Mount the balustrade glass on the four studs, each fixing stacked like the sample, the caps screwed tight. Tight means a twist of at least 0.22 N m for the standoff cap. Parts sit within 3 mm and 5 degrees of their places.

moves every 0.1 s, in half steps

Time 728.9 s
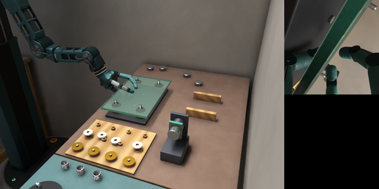C530 R483640498587534463531406487028t500478653i520512653m480511653e377601542

R500502500500500498500t500505500i495497500m505497500
R500502500t500505500
Rt500505500i495497500m505497500
Rt500501500i495497500m505497500
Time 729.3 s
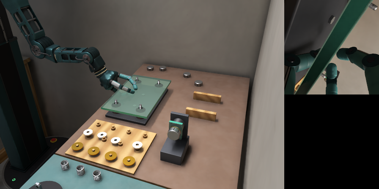C530 R483640498587533463531406487019t500483653i516509653m484509653e377601542

Ri494497499m506497499
Ri494496499m507496499
Ri494496499m507496499
Ri494496499
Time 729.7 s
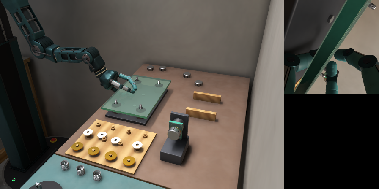C530 R483639498587533463530406487014t500481654i512507654m488507654e377601542

Ri493496499m507496499
Ri493496499m507496498
Rt500509496i490494494m511494493
Rt500522489i476486481m525486481
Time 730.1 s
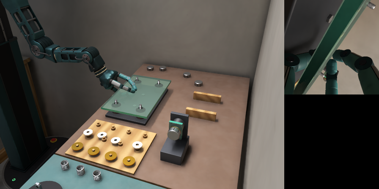C530 R483639498587532463530405487010t500480654i509505655m491505654e377601542

Rt500532481i465480467m535480467
Rt500535478i465480465m535480465
R500506500i467481467m534481467
R500504500
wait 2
R498500502
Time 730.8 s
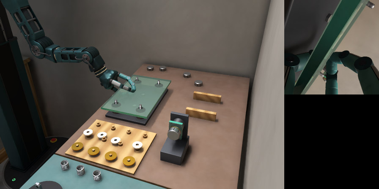C530 R483639498587532463529405487005t500480654i505503651m495503651e377601542

hold
R498498502
hold
R500500502501500504500
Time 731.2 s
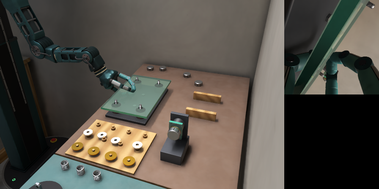C530 R483639498587532463530405487005t500480654i505503651m495503651e377602542

R500502502
R498504502
hold
R498506502
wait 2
